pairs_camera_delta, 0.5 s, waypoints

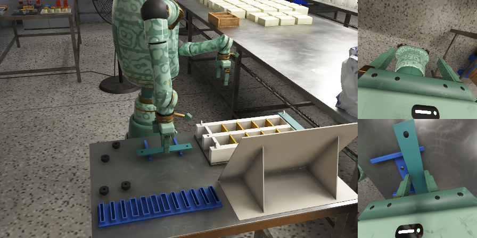R -52 108 1304, -1 88 48, 24 47 -85, 36. L 242 -223 1923, -1 88 47, 24 46 -85, 110. Base. Camera 1545, 1 -88 -47

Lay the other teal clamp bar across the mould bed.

R: position x=+14 y=-78 z=-38 rotation rx=-0.2 ry=+2.1 rz=+1.3 grip=-10 | L: position x=+0 y=+0 z=+1 rotation rx=-0.1 ry=+0.0 rz=+0.0 | base forward=+0 left=+0 turn_left=+0.0
